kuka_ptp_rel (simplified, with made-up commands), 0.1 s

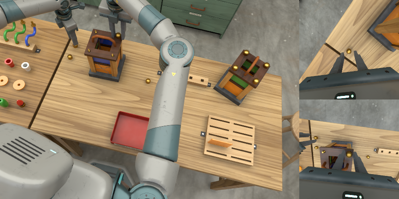R joints 98 3 -92 59 -83 92 -123, 721 26 208, 0 0 -100, -3 -100 0, 34. L joints 94 31 -112 68 101 -74 -8, 744 278 59, 0 0 -100, -68 -73 0, 40. Torso joints 699. Base. Camera 74 -196 1053, 41 2 -91, 22 -97 8

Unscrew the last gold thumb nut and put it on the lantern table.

R: PTP_REL {A1 0.13, A2 -0.01, A3 -0.34, A4 -0.10, A5 0.34, A6 -0.18, A7 11.85}
